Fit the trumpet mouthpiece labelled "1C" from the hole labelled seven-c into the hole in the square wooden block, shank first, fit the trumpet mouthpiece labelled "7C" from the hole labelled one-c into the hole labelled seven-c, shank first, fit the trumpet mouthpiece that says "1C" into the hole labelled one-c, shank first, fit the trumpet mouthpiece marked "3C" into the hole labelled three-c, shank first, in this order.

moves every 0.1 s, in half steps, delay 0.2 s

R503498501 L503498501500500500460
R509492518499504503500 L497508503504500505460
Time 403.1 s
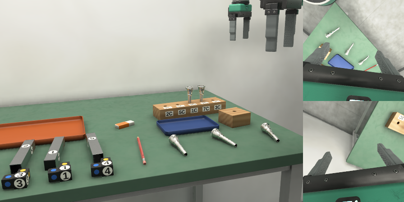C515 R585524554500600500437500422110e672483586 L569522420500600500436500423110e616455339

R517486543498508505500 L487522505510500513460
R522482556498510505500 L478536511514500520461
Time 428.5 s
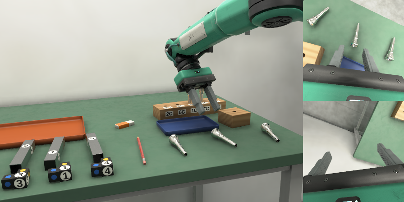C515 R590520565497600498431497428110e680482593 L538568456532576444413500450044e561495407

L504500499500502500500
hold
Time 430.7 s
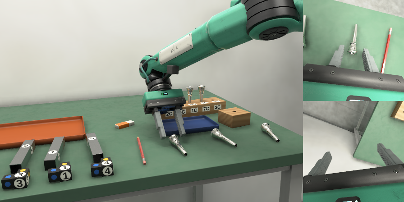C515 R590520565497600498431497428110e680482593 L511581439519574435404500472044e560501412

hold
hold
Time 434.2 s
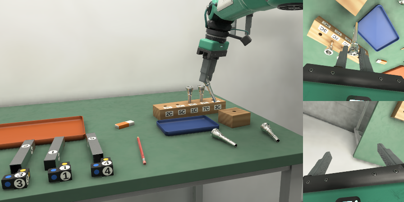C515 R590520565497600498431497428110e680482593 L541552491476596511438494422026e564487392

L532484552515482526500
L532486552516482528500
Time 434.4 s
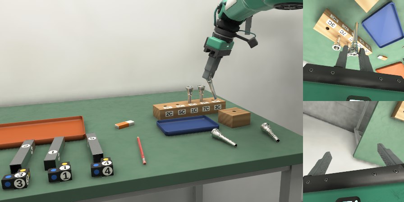C515 R590520565497600498431497428110e680482593 L544551497466593515445493417026e563487395

L530484553517482527500e491494558
L529486551517482526500
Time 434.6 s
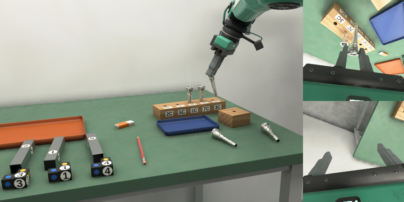C515 R590520565497600498431497428110e680482593 L547549503456588518451493413026e562487399

L526498543513486523500
L522516532509490518500
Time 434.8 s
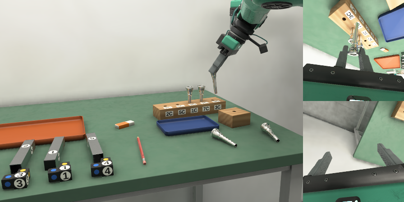C515 R590520565497600498431497428110e680482593 L550548507448583520456494410026e562486405

L513526516506494510500
L506530504
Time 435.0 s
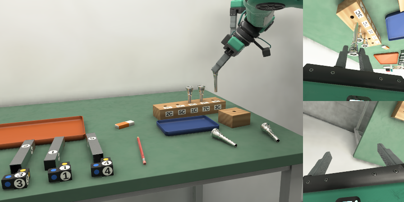C515 R590521566497600498431497428110e680482593 L553549513439576521462496407026e561486412

L502518499
hold
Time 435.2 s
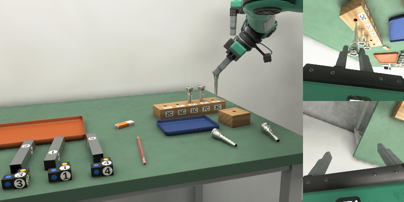C515 R590521566497600498431497428110e680482593 L554552514436574522464497407026e560489415

hold
hold
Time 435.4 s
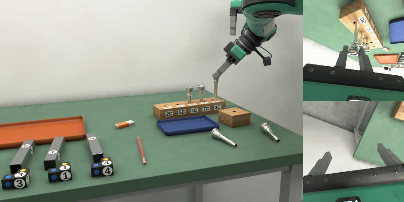C515 R590520565497600498431497428110e680482593 L554554514437574522464497407026e560490416

L497498503
L494500507
L496500506
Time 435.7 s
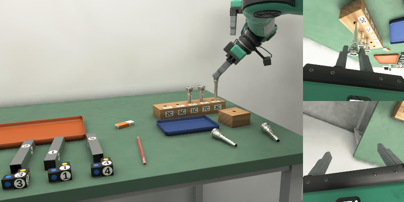C515 R590520566497600498431497428110e680482593 L554554514437574522464497407026e560490416

hold
hold
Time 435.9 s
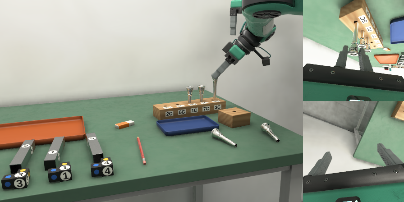C515 R590520566497600498431497428110e680482593 L553554515437574522464497407026e560490416

hold
L498498501
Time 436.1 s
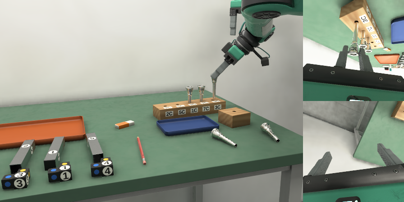C515 R590520566497600498431497428110e680482593 L553554515437574522464497407026e560491416

L495500504e500496506
L497502503
L501502502
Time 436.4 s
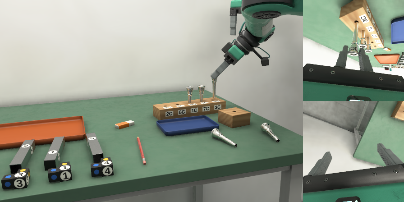C515 R590520565497600498431497428110e680482593 L553554515437574522464497407026e560491416

L504506499
L504508499
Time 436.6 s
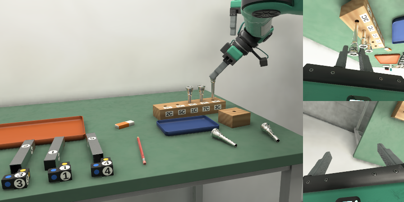C515 R590521566497600498431497428110e680483593 L551555516437574522464497407026e560490417

L502510499
L502508499
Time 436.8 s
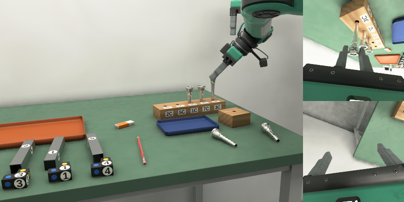C515 R590520566497600498431496428110e680483593 L552556516437574522464497407026e560490417

L502504499
hold
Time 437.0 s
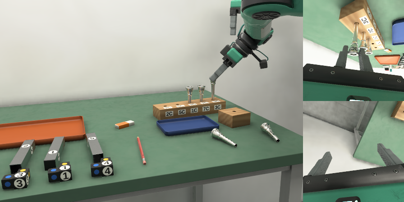C515 R590520565497600498431497428110e680483593 L552557516437574522464497407026e560491417

hold
L504508499
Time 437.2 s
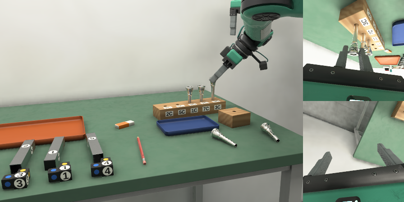C515 R590520566497600498431497428110e680483593 L551558516437574522464497407026e560492417

L504518499502500499500
L501522497504500499500
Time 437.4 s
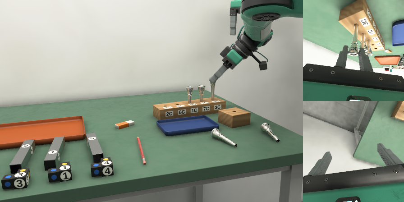C515 R590520566497600498431497428110e680483593 L551558516437574522464497407026e560492417

L501520497
L502514499
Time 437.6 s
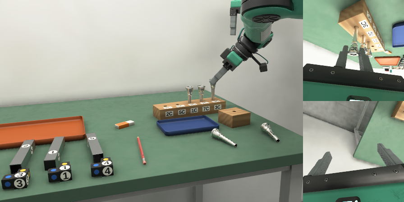C515 R590520566497600498431497428110e680483593 L552559516437574522464497407026e560493417

L502510499
L502504499500498500500
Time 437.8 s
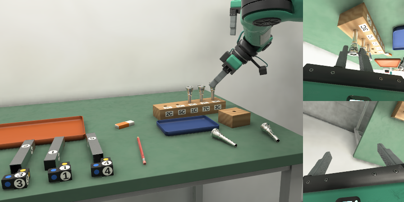C515 R590521566497600498431497428110e680483593 L551562516437574523464499407026e560495416

L502500499
L502500499500500500500
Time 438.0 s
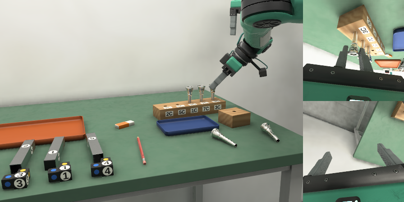C515 R590520566497600498431497428110e680483593 L551564516437574523464499407026e560495417

hold
L502500499500500500510
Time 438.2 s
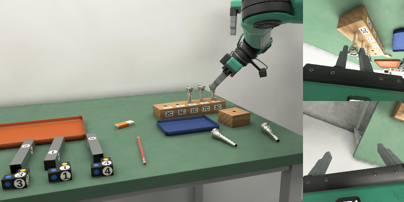C515 R590520566497600498431496428110e680483593 L551564516437574523465499406026e560496417

L502500499500500500509
hold
hold
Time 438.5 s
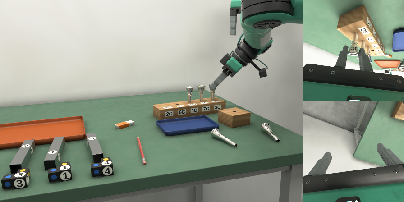C515 R590520566497600498431497428110e679483593 L551564516437574523465499406031e560496417

L504494500
L516476496e500486500
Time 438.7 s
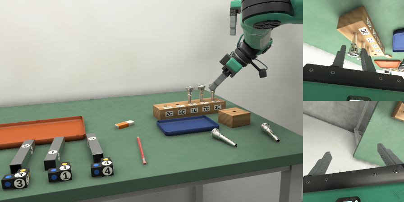C515 R590521566497600498431497428110e679483593 L551564515437574523465499406035e560496417

L527452491e501472497
L534428488e502464495
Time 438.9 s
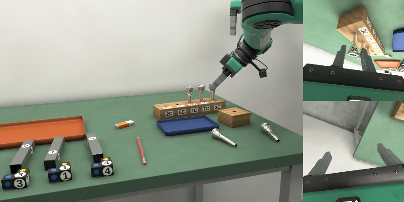C515 R590520565497600498431497428110e679483593 L551564515437574523465499406035e560496417

L536414488e504462494
L532410489e505458491
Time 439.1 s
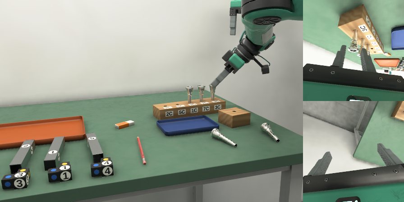C515 R590520566497600498431497428110e680482593 L554559515437574523465499407035e560493416

L529414491e506460493
L523426493e505466496
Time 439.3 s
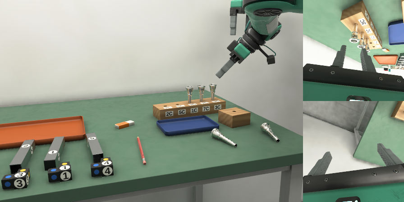C515 R590520565497600498431497428110e680482593 L558550513437574523464499407035e561488415

L517446495
L509472496
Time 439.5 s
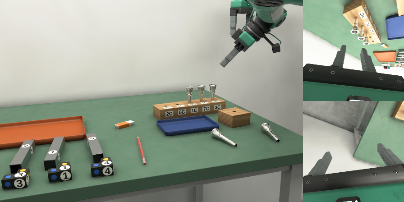C515 R590521566497600498431497428110e680482593 L560541512437574523464499407035e561484413

L504490499
hold
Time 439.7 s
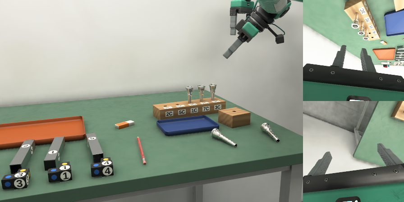C515 R590520565497600498431496428110e680482593 L562535511437574523465499407035e562481413

hold
hold
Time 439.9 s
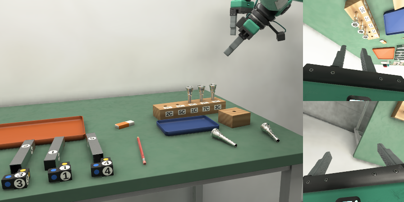C515 R590520566497600498431497428110e680482593 L562534511437574523465499406035e562480413

hold
hold
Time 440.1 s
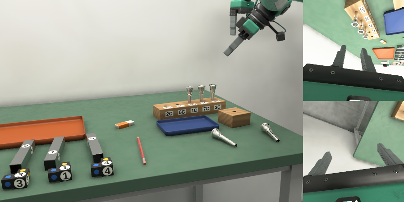C515 R590521566497600498431497428110e680482593 L562534511437574523465499406035e562480413

hold
hold
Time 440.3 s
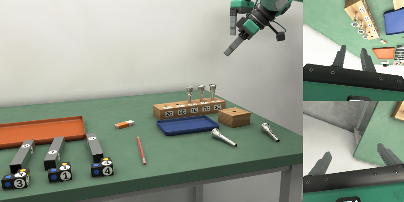C515 R590520565497600498431497428110e680482593 L562534511437574523465499406035e562480413

hold
hold
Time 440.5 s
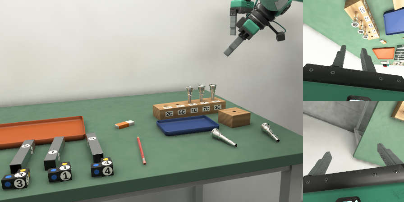C515 R590520565497600498431497428110e680482593 L562534511437574523465499406035e562480413

done
